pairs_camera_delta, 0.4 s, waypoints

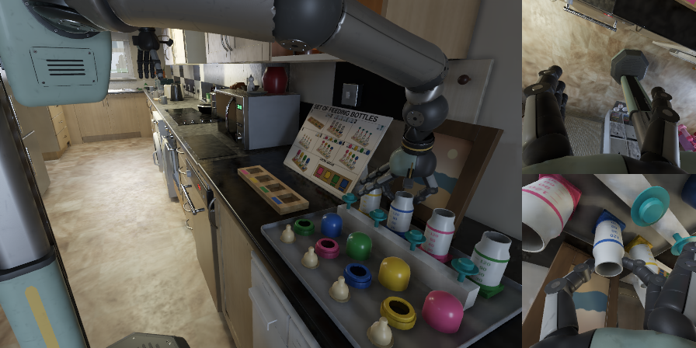R 354 56 676, 16 76 63, -90 -15 41, 35, tips 0 -28 145, 23 100 131, 0 25 146, -23 100 131. L -410 -376 1036, 0 93 37, 63 29 -72, 126, tips 0 76 145, 23 -74 147, 0 -74 147, -23 -74 147. Base. Camera 1331, 0 -93 -37

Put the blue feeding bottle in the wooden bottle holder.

R: position x=-1 y=-26 z=-10 grip=-15 thumb thumb_x=+0 thumb_y=+12 thumb_z=-4 index index_x=+0 index_y=-11 index_z=+9 middle middle_x=+0 middle_y=-19 middle_z=-7 ring ring_x=+0 ring_y=-11 ring_z=+9 | L: position x=+0 y=+0 z=+0 | base forward=+0 left=+0 turn_left=+0.0
